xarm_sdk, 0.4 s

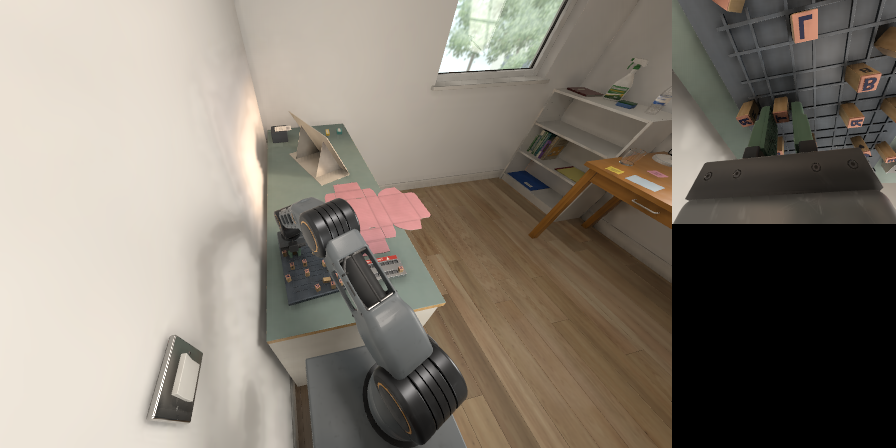R 581 204 35, 0 1 -100, 9 -100 -1, 21. Base. Head -11 46. Camera 19 150 746, 68 -14 -72, -20 -98 0
arm.set_servo_cartesian([581.2, 203.6, 34.7, -179.7, -0.3, 5.4])
arm.set_gripper_position(189)
base.move(0.0, 0.0, 0.0)
head.move(-11.5, 45.8)

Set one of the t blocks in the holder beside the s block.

arm.set_servo_cartesian([581.2, 203.6, 35.0, -179.6, -0.3, 5.3])
arm.set_gripper_position(65)
head.move(-11.6, 45.7)
